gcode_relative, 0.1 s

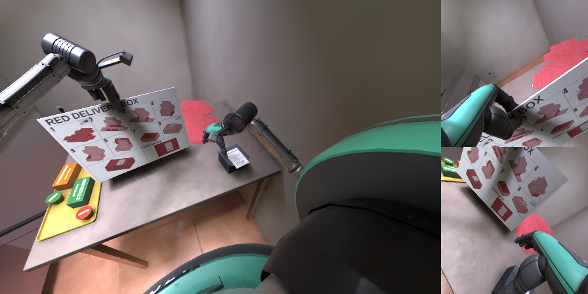R 431 -231 1040, 1 0 -100, 97 26 1, 96, tips 15 -12 123, 21 106 124, 4 106 125, -13 107 122, -28 104 102. L 657 33 1184, 5 -1 -100, -100 -1 -5, 0, tips 15 -36 123, 24 -47 124, 6 -48 122, -10 -43 56, -22 -42 51. Base. Head -31 46. Camera 73 -41 1463, 60 -36 -72, -51 -86 0

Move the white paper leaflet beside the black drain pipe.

M100 (base) 15.5 10.1 -2.4
